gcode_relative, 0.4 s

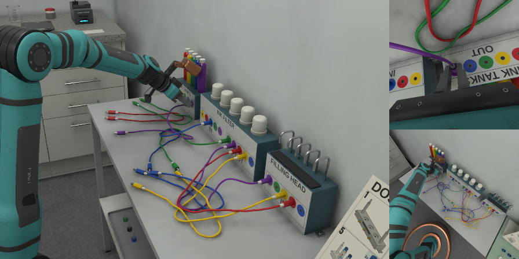R 689 473 67, 72 7 -69, -7 100 3, 14. Camera 240 -906 710, 29 84 -46, 95 -32 2

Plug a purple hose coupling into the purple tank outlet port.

G91 G1 X0.1 Y0.6 Z-0.1 A-0.4 B-0.1 C0.0 S0.3
